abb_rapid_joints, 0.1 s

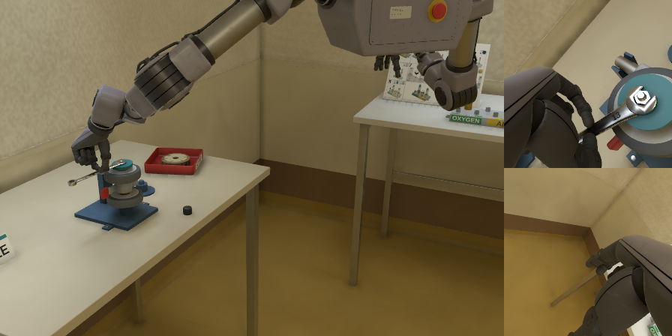R joints 15 17 115 15 -92 7, 520 -340 324, 0 0 -100, 100 0 0, 96, tips 15 -12 123, 26 105 124, 5 106 125, -16 106 122, -40 102 103. L joints -22 57 90 32 -45 44, 355 634 155, -13 -1 -99, -85 -52 12, 3, tips 16 -31 109, 21 -53 110, 5 -45 63, -12 -43 56, -28 -41 51. Torso joints 653. Base. Camera -1126 723 737, 88 -31 -37, -33 -94 0
T_ROB_R: MoveAbsJ [14.9,16.6,115.0,15.3,-91.9,6.9], vmax, fine, tool0;
T_ROB_R: g_MoveTo 96.0;
T_ROB_R: Set_thumb [15.0,-12.0,123.1];
T_ROB_R: Set_index [25.9,105.4,124.4];
T_ROB_R: Set_middle [5.0,106.3,125.3];
T_ROB_R: Set_ring [-16.1,106.2,121.7];
T_ROB_R: Set_little [-39.7,102.0,103.2];
T_ROB_L: MoveAbsJ [-22.2,57.0,89.7,32.1,-45.4,44.3], vmax, fine, tool0;
T_ROB_L: g_MoveTo 2.9;
T_ROB_L: Set_thumb [15.5,-31.2,109.2];
T_ROB_L: Set_index [21.3,-52.7,110.3];
T_ROB_L: Set_middle [5.0,-45.4,62.7];
T_ROB_L: Set_ring [-11.8,-43.1,56.1];
T_ROB_L: Set_little [-27.8,-40.6,50.8];
Set_torso [653.2];
Set_base [0.0,0.0,0.0];

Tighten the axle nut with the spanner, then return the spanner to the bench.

T_ROB_R: MoveAbsJ [15.3,16.3,114.7,15.2,-92.0,6.7], vmax, fine, tool0;
T_ROB_L: MoveAbsJ [-19.8,56.8,87.7,36.1,-43.5,35.0], vmax, fine, tool0;
T_ROB_L: g_MoveTo 0.0;
T_ROB_L: Set_thumb [19.2,-53.2,97.7];
T_ROB_L: Set_index [20.6,-37.3,98.2];
T_ROB_L: Set_middle [5.0,-45.4,62.6];
T_ROB_L: Set_ring [-11.7,-42.6,56.3];
T_ROB_L: Set_little [-27.6,-40.6,50.7];
Set_base [-0.1,0.0,0.0];
